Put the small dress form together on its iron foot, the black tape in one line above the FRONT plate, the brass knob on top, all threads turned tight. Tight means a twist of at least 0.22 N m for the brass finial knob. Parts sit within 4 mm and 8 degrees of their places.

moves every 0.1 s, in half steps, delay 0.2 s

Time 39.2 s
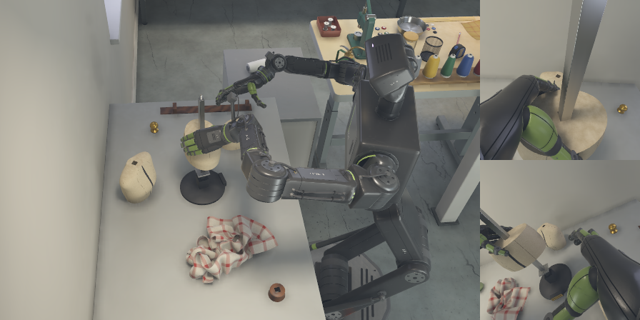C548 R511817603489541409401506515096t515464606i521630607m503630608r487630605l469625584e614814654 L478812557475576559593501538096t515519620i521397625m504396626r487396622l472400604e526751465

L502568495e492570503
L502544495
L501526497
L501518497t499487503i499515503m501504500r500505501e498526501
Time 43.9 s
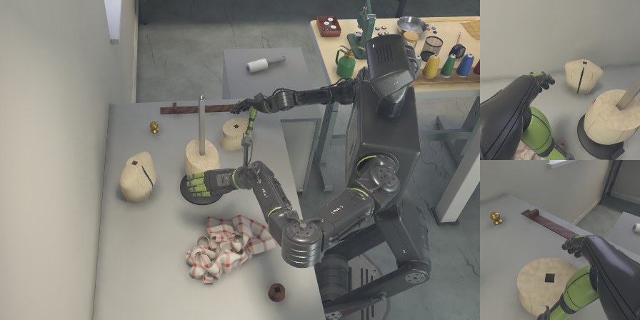C548 R512855621450583475456500590096t515483620i521610621m504612623r488611620l472608600e616828642 L490814519487579560598501520096t515528614i521378614m504378616r487378612l472383592e545758424

R489520493t500509502i500496501m500497500r500496501l500496502
R494512496t500509504i500491503m500490502r500490501l500491505
R497504499t500510503i500489503m500489502r500489501l500491505
Rr500487500l500495503
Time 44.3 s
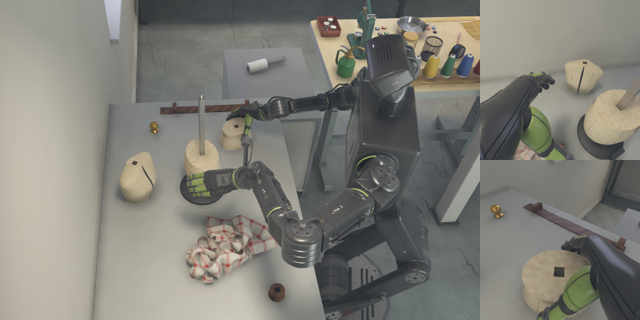C548 R509862619450583475456500590096t515488622i521608623m504608623r488607621l472604602e614832638 L490814519487579560598501520096t515528614i521378614m504378616r487378612l472383592e545758424

R502498499t500502501i500493501m500496500r500491500l500495502
Rt500509502i500489501m500495500r500499500l500495502
R501500497t500522504i500486501m500493500r500497501
Rt500531504i500486501m500492500
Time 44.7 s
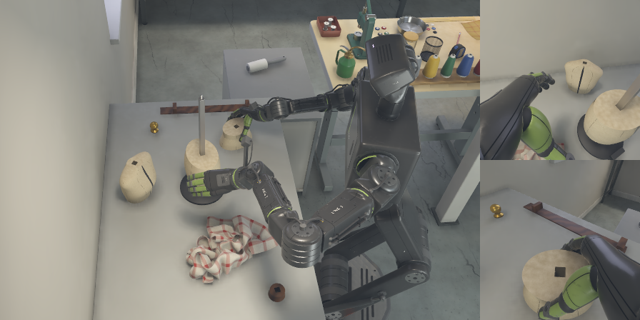C548 R508862619450583476456500590093t515490624i521598625m504598625r488596621l472595607e614832638 L490814519487579560598501520096t515528614i521378614m504378616r487378612l472383592e545758424

hold
Rt500526503m500492500
Ri500487502
R500496500
R500476500
R500450500
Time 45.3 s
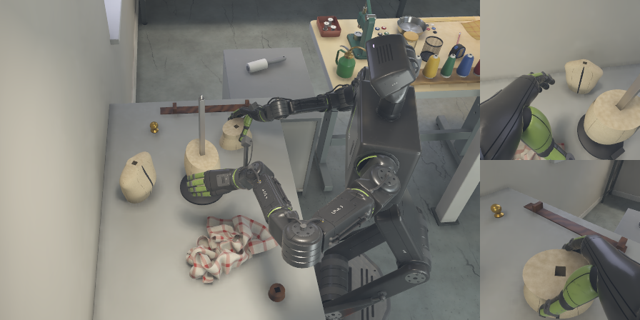C548 R508862619450583476456500590087t516495625i521596625m504597625r488598622l472593608e614832638 L490814519487579560598501520096t515528614i521378614m504378616r487378612l472383592e545758425

R497428497501496502500e480482520
R492416490500490500500e468476524
R481408483500480500500e458472524
R472404476500472500500e449468523
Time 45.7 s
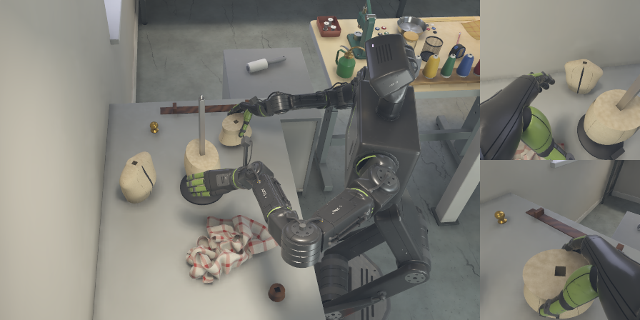C548 R508853619450583475455500589087t516495625i521596625m504597625r487598622l472593608e611830640 L490814519487579560598501520096t515528614i521378614m504378616r487378612l472383592e545758424

R467402469500468500500e441466519
R465398468501466502500e435462515
R466400470501466502500
R467402469500466500500
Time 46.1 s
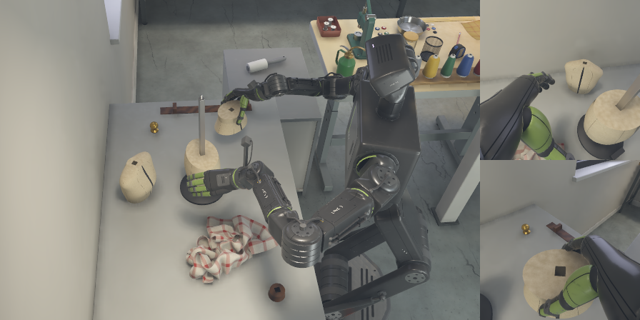C548 R502833614456583466439500580087t516495625i521596625m504597625r487598622l472593608e600824645 L490814519487579560598501520096t515528614i521378614m504378616r487378612l472383592e545758424

R467400467498466501500
R466400470498468501500
R466400470501468502500
R465400468501466502500
